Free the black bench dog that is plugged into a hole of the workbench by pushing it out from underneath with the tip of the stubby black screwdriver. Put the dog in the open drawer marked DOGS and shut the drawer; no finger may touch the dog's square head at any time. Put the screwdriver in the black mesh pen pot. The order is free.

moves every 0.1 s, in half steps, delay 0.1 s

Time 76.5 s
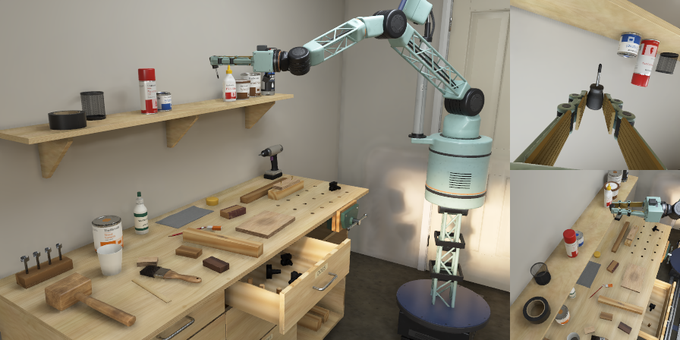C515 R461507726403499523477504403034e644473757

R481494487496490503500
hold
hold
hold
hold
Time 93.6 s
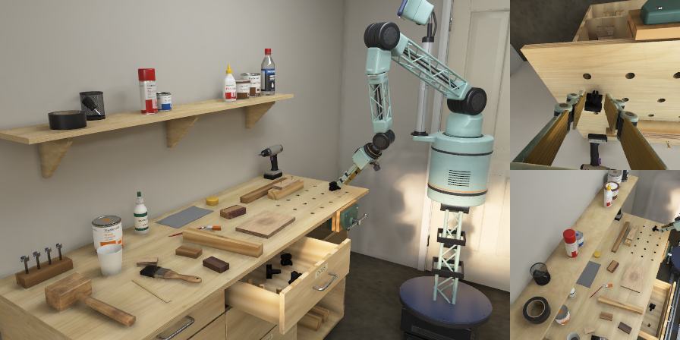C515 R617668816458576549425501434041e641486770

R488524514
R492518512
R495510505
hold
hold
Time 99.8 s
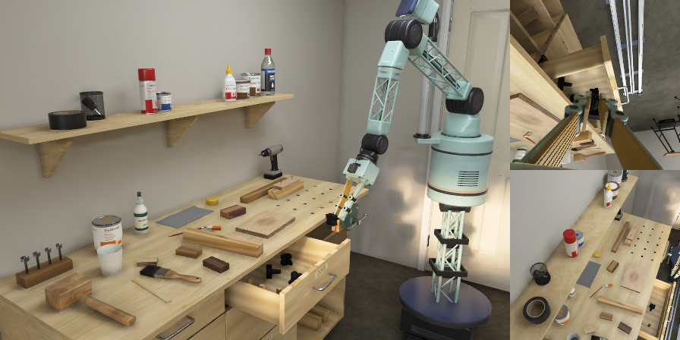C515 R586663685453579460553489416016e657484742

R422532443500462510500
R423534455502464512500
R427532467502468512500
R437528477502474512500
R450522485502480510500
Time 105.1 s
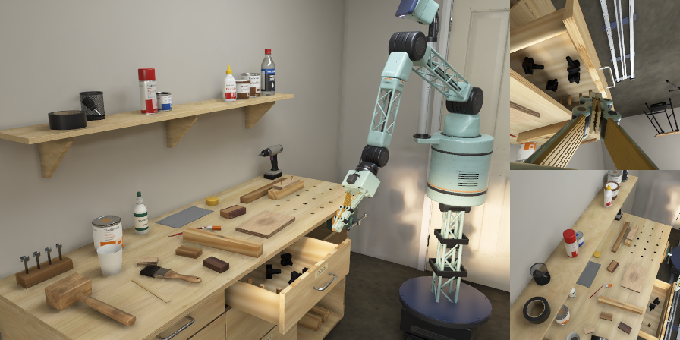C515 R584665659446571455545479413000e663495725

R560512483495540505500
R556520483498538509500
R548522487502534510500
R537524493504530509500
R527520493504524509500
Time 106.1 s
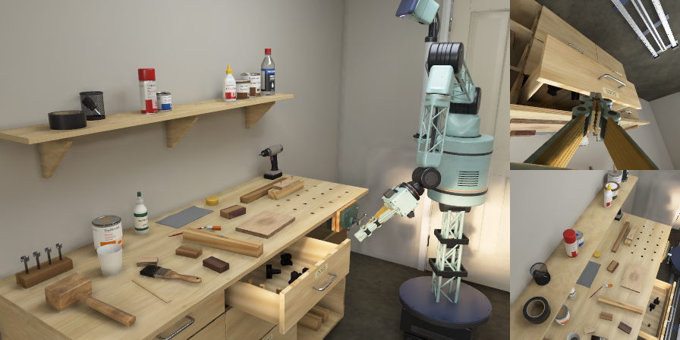C515 R603674654423562486501480402000e690512696

R515550483511534516500
R509552484511534514500
R503550485508530511500
R498540488505524507500
R496534489505518505500
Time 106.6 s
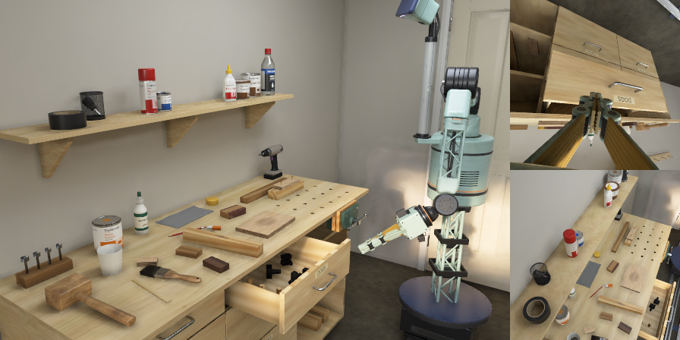C515 R605686650417554512477487404000e698532685

R492530489505516503500
R488534488504516501500
R479544488503522495500
R473552487502526489500
R465554486501524484500
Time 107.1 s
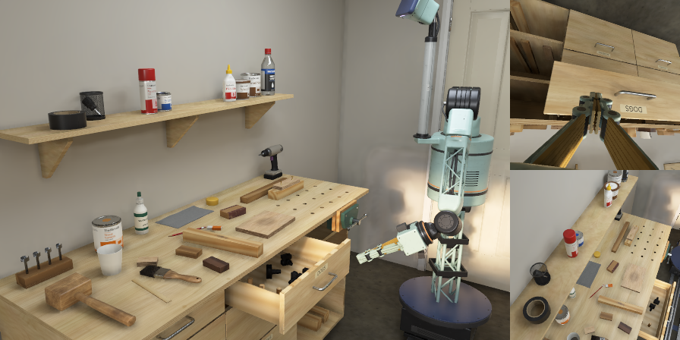C515 R603695647421553530459491409000e699552681

R461552489499520482500
R457542496497516482500
R454532506497510486500
R451516519497504494500
R450506528
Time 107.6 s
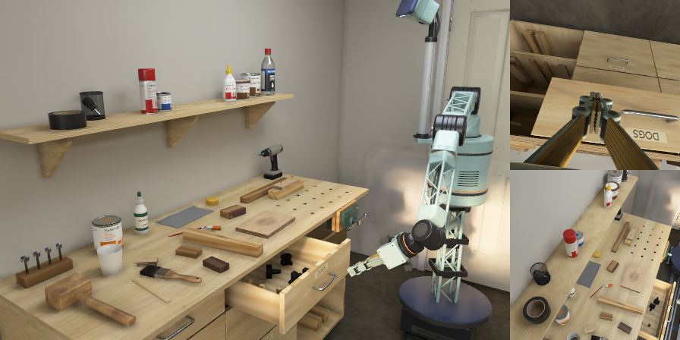C515 R593707646438564546441501419000e690577686

R458500528
R466498523
R468498522
R460500528
R441500544
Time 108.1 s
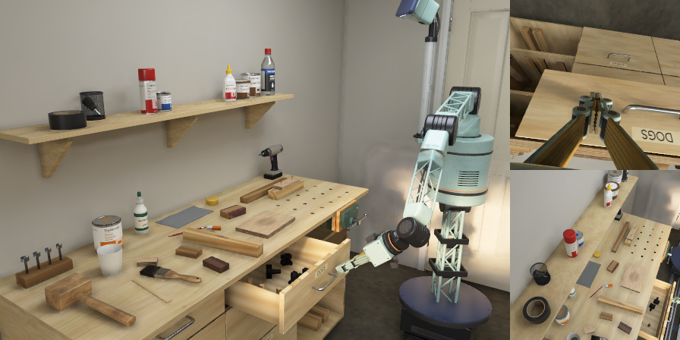C515 R584707651438565544442500419000e684576690

R423500555
R414500561
R412500561
R412502563
R412502563
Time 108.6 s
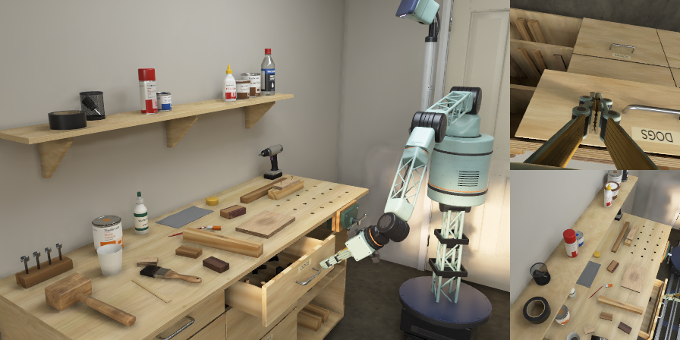C515 R568707663438565544442499419000e673574697

R412502563
R414500563
R416500560
R419500558
R432502549
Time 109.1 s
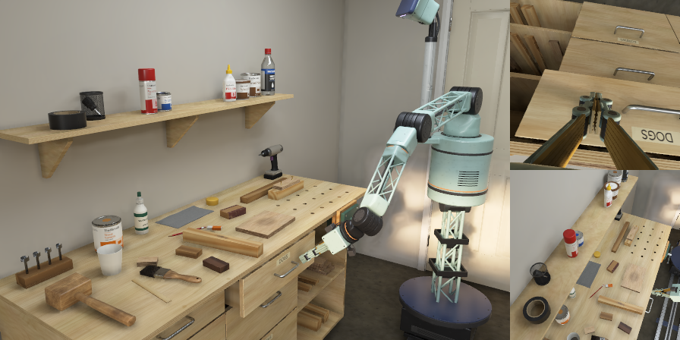C515 R549707677438565544442500419000e661576707

R445502541
R457500530
R464500525
R471500520
R479500516
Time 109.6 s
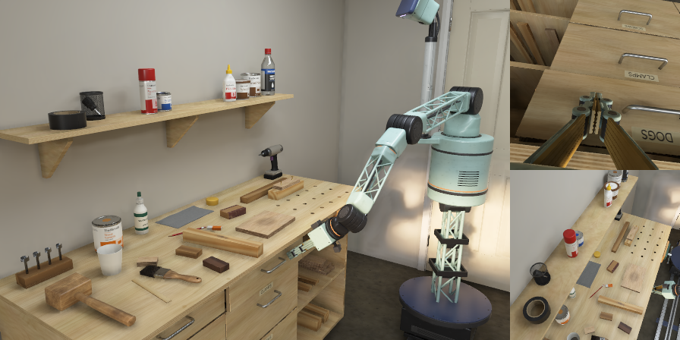C515 R537707685438565545441500419000e655579713

R484500511
R486500511
R486500511
R484500511
R484500511
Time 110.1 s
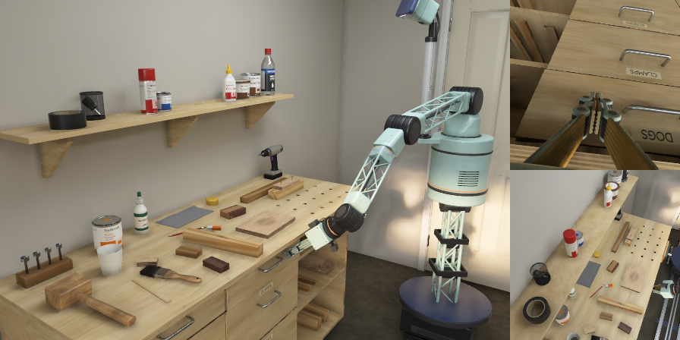C515 R535707687438565544442500419000e654580714

R486500511
R486500511
R486500511
hold
hold
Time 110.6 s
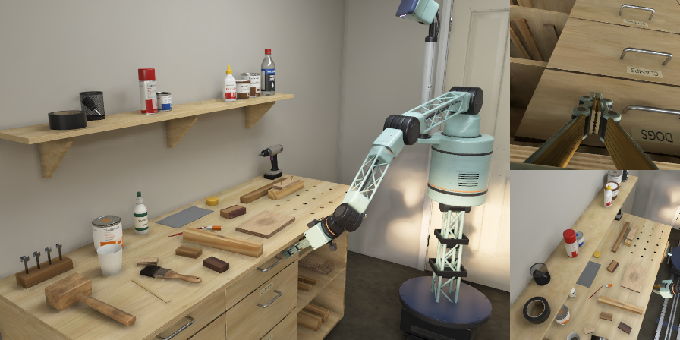C515 R534707688438565544441500419000e654580715

hold
R509498494
R531496478502500500540
R555494459502500500540
R570492448500500500540
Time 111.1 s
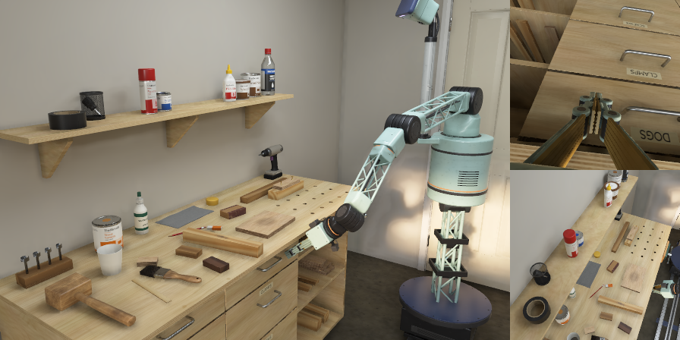C515 R538707686438564545442500419000e655579714

R570490448500502500540
R563492456502502500540
R548496465502502498540
R536496475500502498540
R518496487
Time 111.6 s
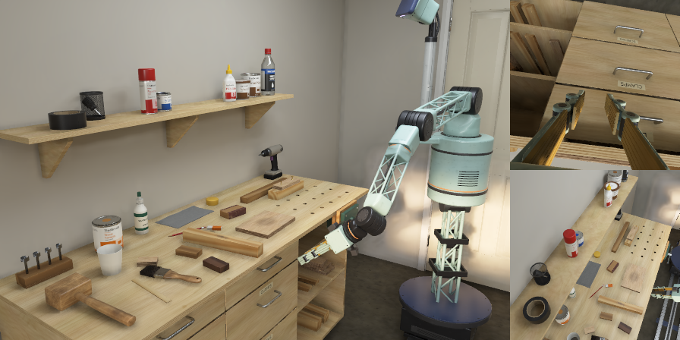C515 R553705674437564545442500419051e664574704

hold
R500502500
hold
hold
hold
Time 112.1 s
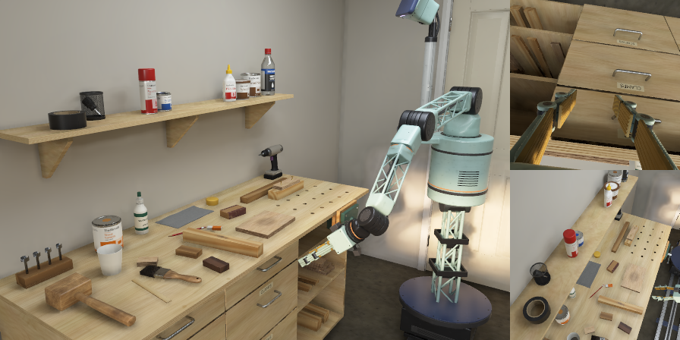C515 R555705673438564545441500419079e665574703

hold
hold
hold
hold
hold
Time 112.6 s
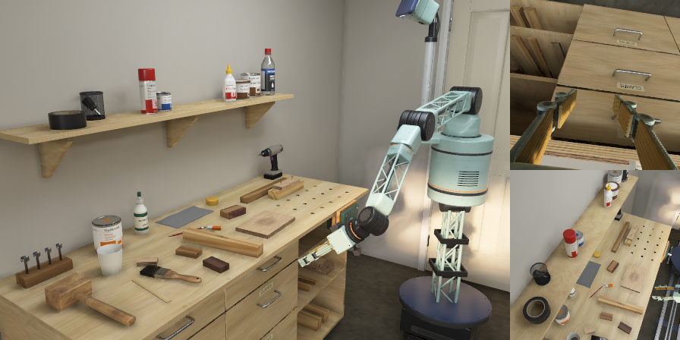C515 R555705673438565545441500419079e665574703

done
